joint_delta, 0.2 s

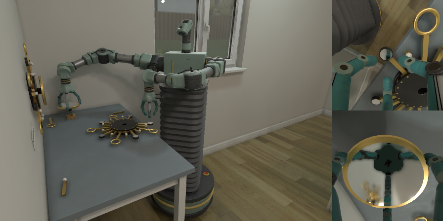R joints -36 103 5 56 -87 84 31, 326 -749 938, 0 -1 -100, -2 100 -1, 136, tips 0 -80 146, 64 36 148, -65 37 147. L joints 86 -14 -94 98 -129 107 96, 310 -174 922, 0 0 -100, 95 30 0, 43, tips 0 30 146, 25 -15 147, -25 -15 146. Torso joints 377. Base. Camera 1470 226 1404, -91 -23 -35, -25 97 1

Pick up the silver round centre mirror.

R534504480505488518496485t500534504i448471497m552470497 L500500500500500500500501t500500501i500500500m500500500 B500500500
